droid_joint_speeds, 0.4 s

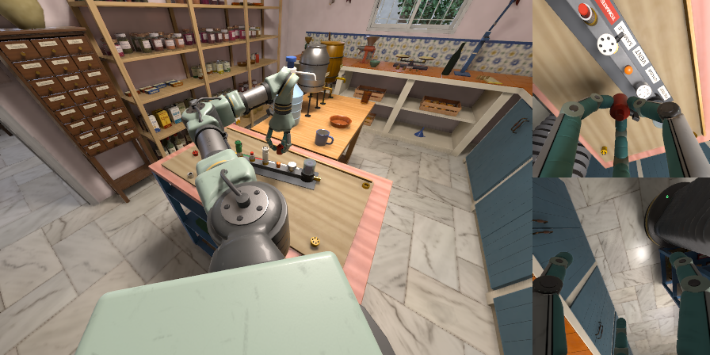R joints 108 69 -85 112 -127 137 83, 396 -381 268, 0 0 -100, 0 100 0, 142, tips 0 -82 147, 71 41 147, -71 41 147. L joints 98 110 -85 95 -138 129 -12, 202 672 176, 0 0 -100, 64 77 0, 23, tips 0 18 146, 18 -10 146, -16 -10 146. Torso joints 358. Base. Head 80 43. Camera 38 83 578, 13 72 -68, 98 -18 0

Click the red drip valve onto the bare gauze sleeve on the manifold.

[-0.01, 0.00, 0.00, 0.00, 0.00, -0.01, 0.01, 0.00, 0.000, 0.000, 0.000, 0.000, 0.000, 0.000, 0.000, 0.000, 0.000, -0.20, 0.14, 0.19, -0.65, -0.05, -0.05, 0.92, 0.94, 0.000, 0.000, 0.000, -0.002, -0.003, 0.000, -0.002, 0.001, 0.002, 0.003, 0.000, 0.000, 0.000, 0.00, 0.00]
